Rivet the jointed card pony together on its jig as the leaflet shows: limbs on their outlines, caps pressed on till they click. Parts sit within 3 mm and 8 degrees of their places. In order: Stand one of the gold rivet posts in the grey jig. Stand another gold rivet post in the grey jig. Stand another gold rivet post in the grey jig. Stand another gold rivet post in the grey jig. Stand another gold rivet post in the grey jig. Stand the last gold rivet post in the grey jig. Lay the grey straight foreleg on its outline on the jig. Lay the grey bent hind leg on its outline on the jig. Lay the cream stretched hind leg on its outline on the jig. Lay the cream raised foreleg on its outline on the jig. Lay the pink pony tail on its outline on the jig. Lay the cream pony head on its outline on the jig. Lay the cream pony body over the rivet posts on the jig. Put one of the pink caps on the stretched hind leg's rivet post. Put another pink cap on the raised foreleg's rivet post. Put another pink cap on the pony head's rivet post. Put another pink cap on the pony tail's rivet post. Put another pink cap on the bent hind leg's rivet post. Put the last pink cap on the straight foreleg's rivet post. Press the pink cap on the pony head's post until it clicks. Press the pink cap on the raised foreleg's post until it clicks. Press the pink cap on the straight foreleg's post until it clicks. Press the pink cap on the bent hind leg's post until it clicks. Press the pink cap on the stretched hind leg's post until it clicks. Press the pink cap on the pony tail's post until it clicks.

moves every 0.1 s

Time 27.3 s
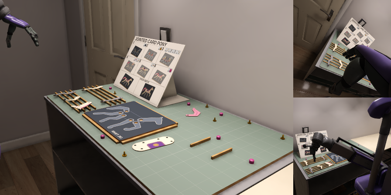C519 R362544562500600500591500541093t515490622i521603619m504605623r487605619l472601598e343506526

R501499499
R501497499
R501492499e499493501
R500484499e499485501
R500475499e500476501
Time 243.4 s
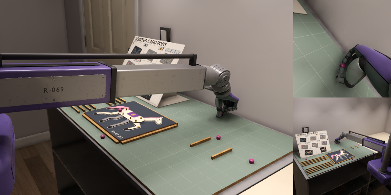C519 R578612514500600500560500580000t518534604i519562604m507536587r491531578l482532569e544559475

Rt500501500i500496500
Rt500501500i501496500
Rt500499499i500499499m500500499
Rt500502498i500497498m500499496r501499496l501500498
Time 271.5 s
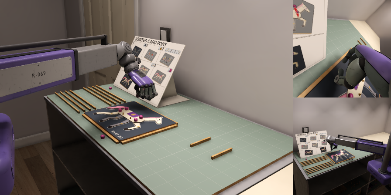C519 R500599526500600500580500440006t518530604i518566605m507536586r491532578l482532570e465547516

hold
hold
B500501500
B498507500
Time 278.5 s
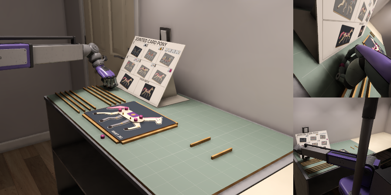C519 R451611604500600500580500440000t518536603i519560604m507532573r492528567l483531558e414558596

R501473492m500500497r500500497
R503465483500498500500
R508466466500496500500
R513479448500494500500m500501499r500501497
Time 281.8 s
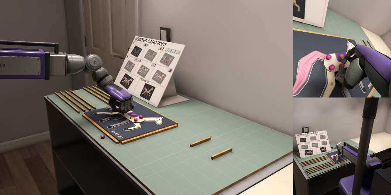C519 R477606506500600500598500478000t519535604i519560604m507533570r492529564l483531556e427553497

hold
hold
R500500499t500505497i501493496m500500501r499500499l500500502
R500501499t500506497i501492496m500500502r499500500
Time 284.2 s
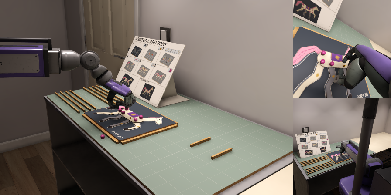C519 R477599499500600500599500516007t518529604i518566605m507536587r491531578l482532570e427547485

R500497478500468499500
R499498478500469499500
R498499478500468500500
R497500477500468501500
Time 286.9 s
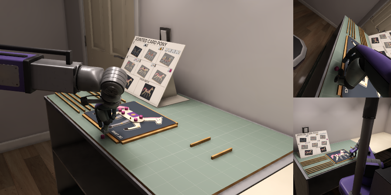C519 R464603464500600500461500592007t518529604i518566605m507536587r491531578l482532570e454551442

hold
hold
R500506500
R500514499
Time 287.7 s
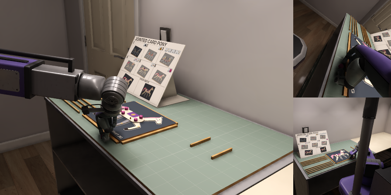C519 R464611464500600500461500592007t518529604i518566605m507536587r491531578l482532570e454557442

R499505500
hold
Rt500502500i500498500
Rt500505500i501495500
hold
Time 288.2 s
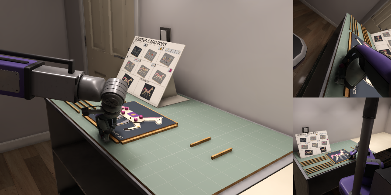C519 R464611464500600500461500592004t518531604i518565605m507536587r491531578l482532570e454558442

Ri501495499
Rt500502500i500495499
Ri500495499
Rt500499499i500499499
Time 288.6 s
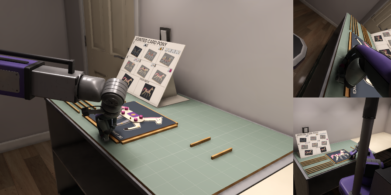C519 R464611464500600500461500592000t518534604i519560604m507536587r491531578l482532570e454558442

Rt500502498i500497498m500499497r501499496l501500498
Rm500498496l502499496
R500498500t500505498i501495498m500498496r500499496
R499497500m500498496r500499496l502500496
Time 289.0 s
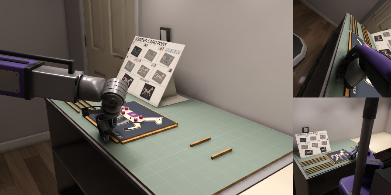C519 R464611464500600500461500592000t518535603i519560604m507535583r492531575l483531566e454558442

R499497500m500498496r500499496l501500496
Rm500499496r500499496l501499496
Ri501494497m500499496r500499496l501499496
Rm500499496r500499496
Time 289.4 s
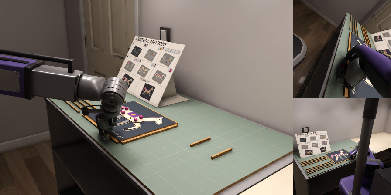C519 R464611464500600500461500592000t518535604i519560604m507533578r492529571l484530561e454557442

Rm500499496r500499496l500500498
R500494500m500499496r500499496l500501498
R500484500
R504473506500503500500m500500497r500500496l500501499
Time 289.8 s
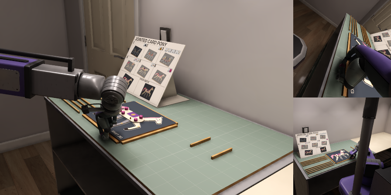C519 R464609464500600500461500592000t518535604i519560604m507532573r492528567l483531558e454555442

R511465516500509500500
R522468531500518499500
R531481544500526499500m500501498r500501498
R537495553501531499500
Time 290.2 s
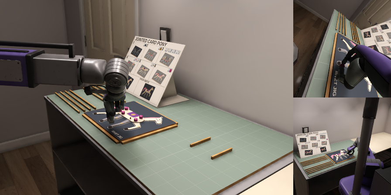C519 R471598474500600499479501598000t518535604i519559604m507532571r492528565l483531557e456546448

R538503554501532500500
R534507548501528500500
R526508538501522499500
R517507525501515498500
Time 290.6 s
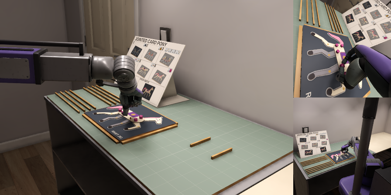C519 R484600492499600499515501599000t518535604i519559604m507533570r492529564l483531557e459548462

R508504512
hold
hold
hold
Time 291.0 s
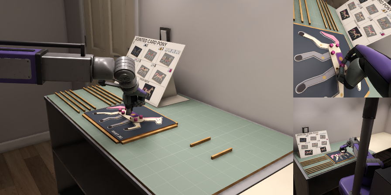C519 R486601495500600500522500598000t518535604i519559604m507533570r492529564l483531557e459549464

R499504499
R499508500
R500510500
R500509500
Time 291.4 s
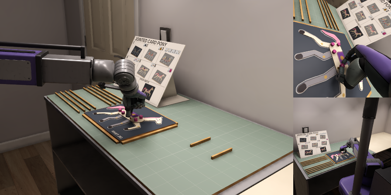C519 R486604495500600500522500598000t518535604i519559604m507533570r492529564l483531557e459551464

R500507499
R499505499
R499503499
hold
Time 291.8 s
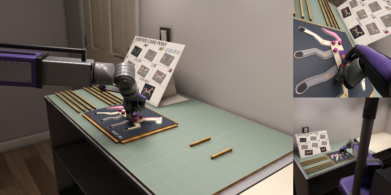C519 R486606495500600500522500598000t518535604i519559604m507533570r492529564l483531557e459553464

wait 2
R500500500t500505497i501492496m500500501l501500501
R500501500t501507496i502492495m500500502r499500500l501500502
Rt500502499i500497499m500500501r499500500l500500501
Rt500499500i500501500m500500499r500500499l500500499
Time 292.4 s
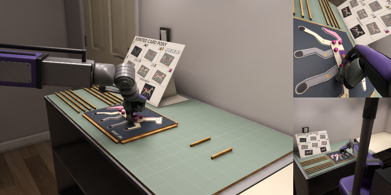C519 R486607495500600500522500598000t518535604i519559604m507533571r492529565l483531557e459554465

Rr500500499l500500499
Rt500499500i500501500
Rt500499500i500501500
Rt500496501i499503500
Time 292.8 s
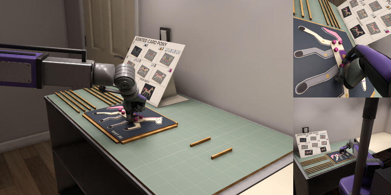C519 R486607495500600500522500598000t518534604i518562605m507533570r492529564l483531556e459554465

Rt499494501i499505500m500500504r500500503l500500502
Rt500496500m500499507r500501506l500500508
Rt500499499i500502500m500501507l500500510
Rm500501508l500500505
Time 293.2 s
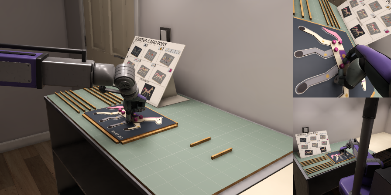C519 R486607495500600500522500598005t518529604i518566605m507532576r492530570l482531563e459554465

R499496499m499504510r499501503l500500505
R499492499r499501503l501500504
R499487499r499501503l501501504
R499483500m500501502r500501503
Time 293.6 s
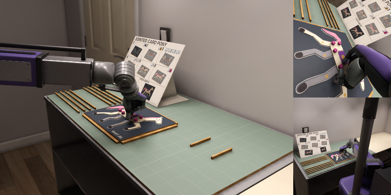C519 R486604495501600500522500598007t518529604i518566605m506536586r491531575l482531568e459552464

R499477500r500501503l500501502
R500475500r500500502l500501502
R500482499l500501502
R500491499
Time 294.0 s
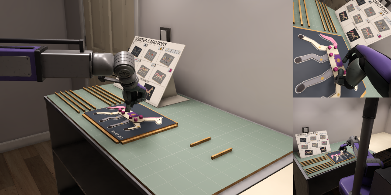C519 R486596495501600500522500598007t518529604i518566605m506536586r491531578l482532570e459545465

hold
hold
hold
R499495500
R499492500
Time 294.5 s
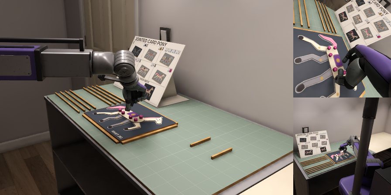C519 R486596495500600500522500598007t518529604i518566605m506536586r491531578l482532570e459545464

hold
R499496499
hold
hold
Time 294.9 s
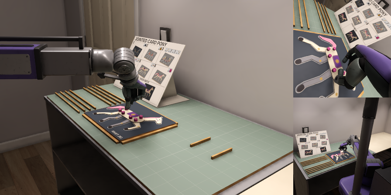C519 R486594495500600500522500598007t518529604i518566605m506536586r491531578l482532570e458543464

hold
Rt504502501i499503502m500501501
Rt524514503i498519508m499510516r499503504l500501502
Rt542531496i500543507m497547536r496523531l497506514
Rt542547483i504559492m497585526r492569538l487536531
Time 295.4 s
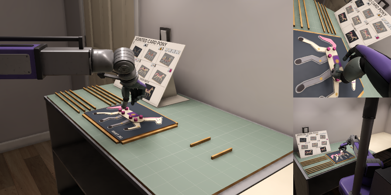C519 R486594495500600500522500598012t543543607i516588614m504551608r490537589l480533575e458543464

Rt521553472i507547484m496593496r493595513l481568522
Rt496545472i508525485m502565476r495582484l483573497
Ri506509492l489547484
Rt494509493i502500501m503508492l496519487
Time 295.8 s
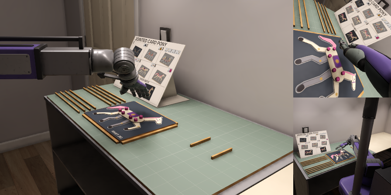C519 R486594495500600500522500598025t561600576i525635598m503646602r482637599l461611590e458543464

Rt498495505i495479516m500485511r500499501l498503497
Rt495480512i492449525m499439523r502459522l500487509
Rt484467512i493428518m500408503r506414511l510448514
Rt472458502i498441505m502416477r508407482l517430497
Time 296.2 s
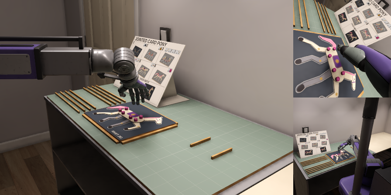C519 R486594495500600500522500598000t551583587i517586623m502586622r485594618l463595599e458543464

Rt473464494i500467498r507438461l516439476
Ri500491498m502484483l518472475
Ri500497499m501494492l508492485
Rt496497498i500499500m501496493r500498495l503497493
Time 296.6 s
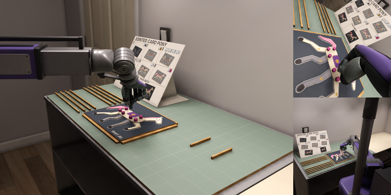C519 R486594495500600500522500598000t525547582i517554621m506539593r491532580l480534576e458543464

R503500499503501501500t496498498i501495499m500497494l502498495
R508502498508501501500l501499498
R514504497514502501500l501499498
R519507496519502501500l500500499
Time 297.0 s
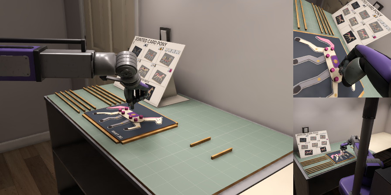C519 R489595495499600509523492597000t521545580i518550619m506536588r491531578l481532572e461546461

R520507495521502501500l500500499
R518506496519502501500
R512504497513502501500
R506502498507501500500
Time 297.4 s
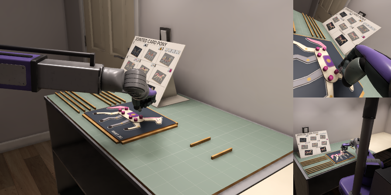C519 R496597495498595532526470592000t521545580i518550619m506536588r491531578l480532571e468555452

hold
hold
hold
R499505500
